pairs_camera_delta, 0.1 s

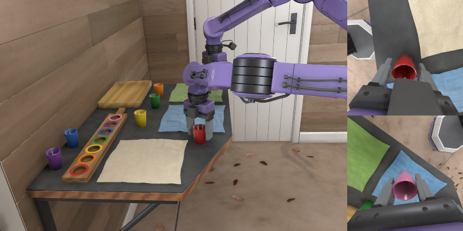R 168 -139 1236, 8 90 42, 60 30 -75, 48. L 92 61 1049, 8 90 42, -79 -20 58, 63. Base. Camera 540, -8 -90 -42

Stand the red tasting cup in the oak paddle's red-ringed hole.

R: position x=+0 y=+0 z=+0 rotation rx=+0.0 ry=+0.0 rz=+0.1 grip=-3 | L: position x=+0 y=+0 z=+0 rotation rx=+0.0 ry=+0.0 rz=+0.0 grip=-3 | base forward=+0 left=+0 turn_left=+0.0
